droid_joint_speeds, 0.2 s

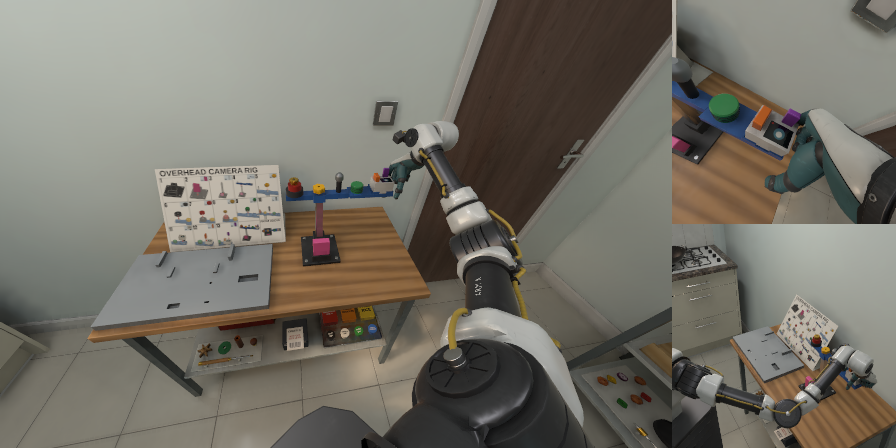R joints 40 69 72 64 -87 18, 460 -653 259, -1 28 -96, 85 -50 -15, 54, tips 15 2 124, 14 98 124, 6 44 74, -10 40 66, -22 39 59. Torso joints 295. Base. Head -41 36. Camera 97 -67 645, 56 -53 -64, -65 -75 5

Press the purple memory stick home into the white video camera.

[-0.17, 0.12, 0.10, 0.15, 0.09, 0.09, 0.60, 0.000, 0.000, 0.000, 0.001, -0.016, -0.003, 0.000, 0.000, 0.000, 0.000, 0.000, 0.000, 0.000, 0.000, 0.000, 0.000, 0.000, 0.000, 0.00, 0.00, 0.00]
